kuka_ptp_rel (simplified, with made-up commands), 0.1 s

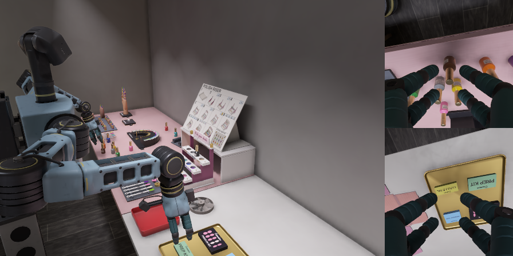R joints 82 126 -88 127 -92 77 112, 264 -504 941, 12 -4 -99, 34 94 0, 28, tips 19 -22 131, 19 22 131, -19 22 131, -19 -22 131. L joints 29 111 -67 102 -65 39 55, 335 550 849, 25 -8 -97, 32 95 0, 25, tips 18 21 131, 19 -20 131, -19 -20 131, -19 20 131. Torso joints 683. Base. Camera -46 -1023 1458, 53 78 -33, 82 -57 -1

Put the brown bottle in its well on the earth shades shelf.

L: PTP_REL {A1 -3.18, A2 0.84, A3 1.93, A4 2.02, A5 -4.05, A6 -2.34, A7 12.12}
L: GRIP(25.1)
